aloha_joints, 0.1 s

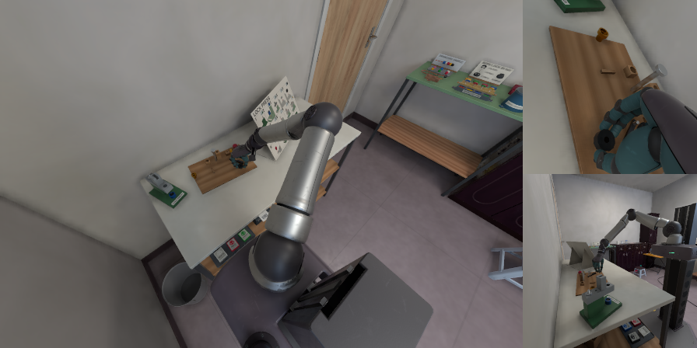R joints 63 65 40 86 2 31 -87, 545 -217 45, 0 0 -100, 77 64 0, 23, tips 15 27 124, 24 65 126, 6 65 125, -10 40 63, -22 39 57. Torso joints 727. Base. Camera -1 104 804, 46 -39 -80, -65 -76 0
[1.094, 1.143, 0.693, 1.501, 0.042, 0.533, -1.518, 0.24, 0.015, 0.027, 0.124, 0.024, 0.065, 0.126, 0.006, 0.065, 0.125, -0.010, 0.040, 0.063, -0.022, 0.039, 0.057, 0.727, 0.000, 0.000, 0.000]

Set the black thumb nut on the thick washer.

[1.061, 1.103, 0.697, 1.528, 0.054, 0.517, -1.477, 0.20, 0.016, 0.029, 0.124, 0.024, 0.063, 0.125, 0.006, 0.064, 0.125, -0.010, 0.041, 0.063, -0.021, 0.039, 0.057, 0.727, 0.000, 0.000, 0.000]
